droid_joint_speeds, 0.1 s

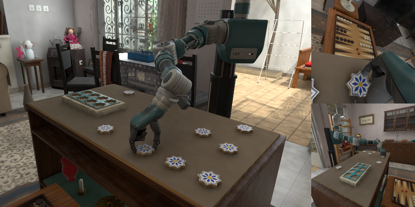R joints 69 46 -72 53 -141 79 -94, 656 -490 850, 0 0 -100, 27 -96 0, 32, tips 15 12 124, 15 75 126, 7 44 74, -10 41 66, -21 39 60. Torso joints 668. Base. Camera 1310 -495 1229, -94 5 -33, 5 100 3

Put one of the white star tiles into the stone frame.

[0.00, 0.00, 0.00, 0.00, 0.00, 0.00, 0.00, 0.84, 0.005, 0.040, -0.003, 0.005, -0.037, -0.006, 0.000, 0.000, -0.010, 0.000, 0.000, -0.010, 0.000, 0.000, -0.010, 0.000, 0.000, 0.000, 0.00]
